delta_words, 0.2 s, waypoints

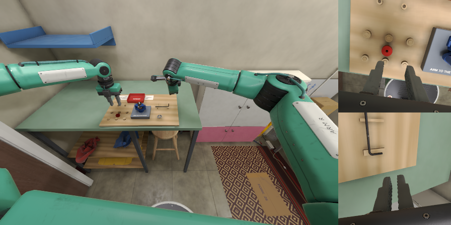R 15 387 583, 0 86 50, -19 -49 85, 10. L -312 421 510, 1 100 1, 100 -1 1, 35. Camera 536, 0 70 72, 100 0 0

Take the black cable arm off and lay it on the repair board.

R right 1 L right 46 up 15 away 7 tipaway 0
